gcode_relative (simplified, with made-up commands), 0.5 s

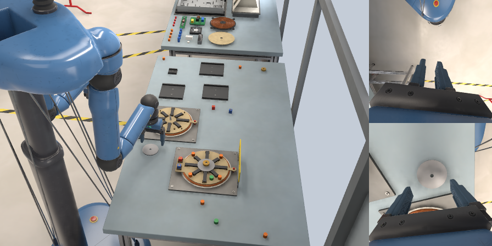R 334 -130 904, 1 0 -100, -54 84 0, 88. L 310 281 891, 0 0 -100, -52 86 0, 25. Base. Camera -521 -1199 2174, 54 54 -65, 71 -71 0

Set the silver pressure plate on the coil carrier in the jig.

T1 G91 G1 X-15.6 Y-4.1 Z-13.0 A0.0 B0.0 C0.0 S93.4
